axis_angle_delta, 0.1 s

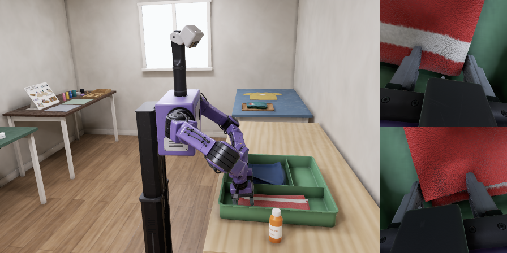R 350 -149 34, 15 17 -98, 99 -7 14, 66. L 359 -26 34, 12 -18 -98, -99 8 -13, 66. Base. Camera 282 -1440 831, -13 95 -30, 99 12 -4

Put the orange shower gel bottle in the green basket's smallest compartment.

right position: -0.7 0.1 0.1; rotation: 0.08 1.00 0.00 3.0
left position: -0.7 0.1 0.1; rotation: 0.03 1.00 0.00 2.7
